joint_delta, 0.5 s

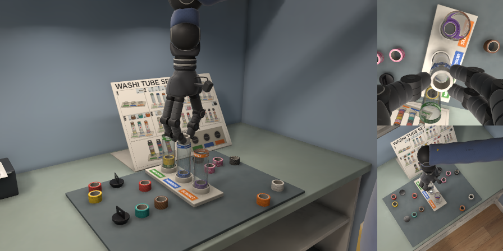R joints 96 23 -113 88 -69 5 45, 829 -84 159, 0 0 -100, -34 94 0, 24, tips 0 -24 176, 15 22 178, -15 22 178. Torso joints 843. Base. Camera 80 304 442, 84 -45 -29, -47 -88 1

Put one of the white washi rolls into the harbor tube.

R498500500499501498500501t500498500i500501500m500501500
